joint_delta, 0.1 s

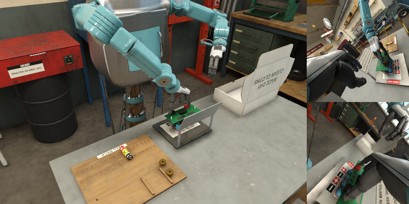R joints 104 16 -138 99 -56 9 143, 408 -16 969, 4 -1 -100, 7 100 0, 66, tips 15 -8 124, 15 101 125, 7 45 63. L joints 36 68 -47 128 69 -33 -1, 415 165 1084, 24 -31 -92, -56 73 -39, 30, tips 15 -24 124, 24 -69 125, 6 -69 125. Torso joints 424. Base. Camera 994 -622 1557, -66 51 -55, 61 79 0

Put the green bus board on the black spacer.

R530507505520511512505503t500497500i500503500m500500502 L500500500500500500500499t500500499i500500500m500500500 B500500500
